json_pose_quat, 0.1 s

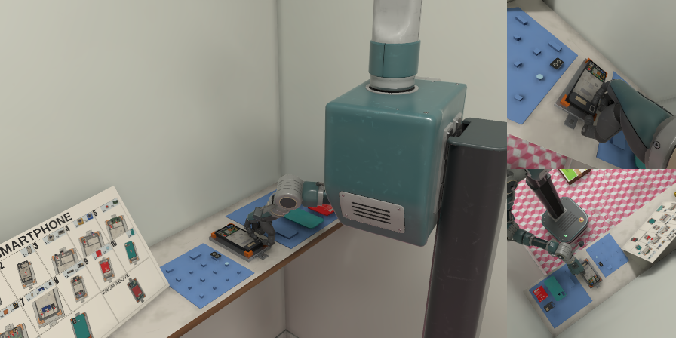R 477 -217 873, 0 0 -100, 98 -18 0, 14, tips 18 27 106, 18 67 108, 6 44 74, -10 40 66, -22 39 60. Base. Camera -190 711 1630, 54 -74 -41, -82 -57 -5
{"arm": {"position": [0.477, -0.217, 0.873], "rotation": [0.002, 0.770, 0.638, -0.001], "gripper": 0.014, "thumb": [0.018, 0.027, 0.106], "index": [0.018, 0.067, 0.108], "middle": [0.006, 0.044, 0.074], "ring": [-0.010, 0.040, 0.066], "little": [-0.022, 0.039, 0.060]}, "base": [0.000, 0.000, 0.000]}

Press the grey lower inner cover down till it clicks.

{"arm": {"position": [0.477, -0.216, 0.873], "gripper": 0.015, "thumb": [0.018, 0.026, 0.107], "middle": [0.006, 0.044, 0.073]}}
